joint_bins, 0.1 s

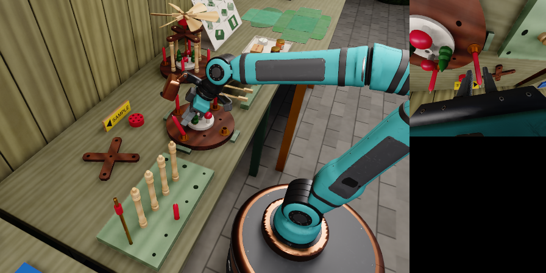R joints -17 -24 129 17 46 -32, 477 174 112, 41 34 -85, -64 77 0, 23. Camera -76 694 742, 49 -54 -68, -75 -67 0

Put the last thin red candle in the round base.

125 131 121 120 142 135 53
